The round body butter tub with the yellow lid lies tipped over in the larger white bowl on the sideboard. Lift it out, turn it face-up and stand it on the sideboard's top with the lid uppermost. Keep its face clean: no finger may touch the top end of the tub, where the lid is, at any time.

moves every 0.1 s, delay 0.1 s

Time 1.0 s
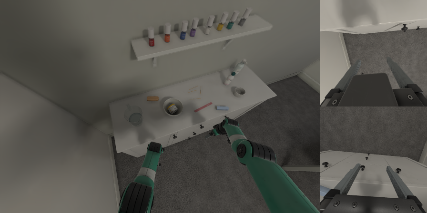C563 R595713298500600500406500466080e582609257 L493714266500600500594500534080e483608225

hold
B499499502
B497498506
B495496512
B492494518
B489491525
B487489531
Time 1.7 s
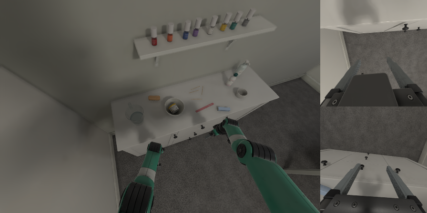C563 R595713298500600500406500466080e582609257 L493714266500600500594500534080e484608224

B484487536
B482485542
B480483547
B478481552
B475479557
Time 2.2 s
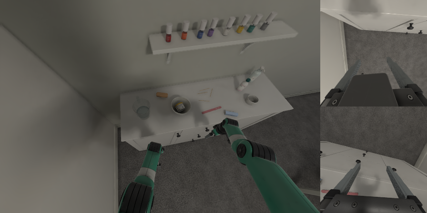C563 R595713298500600500406500466080e582609257 L493714266500600500594500534080e484608223

B473477562
B472476567
B471474570
B470473573
B468471577
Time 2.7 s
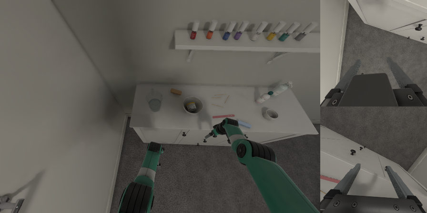C563 R595713298500600500406500466080e581609257 L493714266500600500594500534080e484608223

B467470580
B466469582
B465469584
B464468585
B464468586
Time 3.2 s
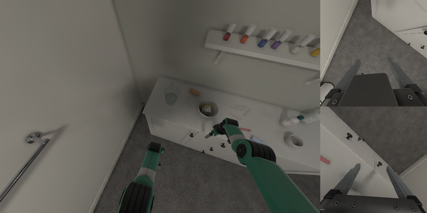C563 R595713298500600500406500466080e581609257 L493714266500600500594500534080e484608222

B464467587
B464467587
B464467587
B465468586
B465468585
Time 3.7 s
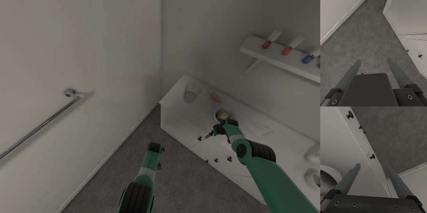C563 R595713298500600500406500466080e581609257 L493714266500600500594500534080e484608222

B465469583
B466470581
B467471579
B469471576
B470473573
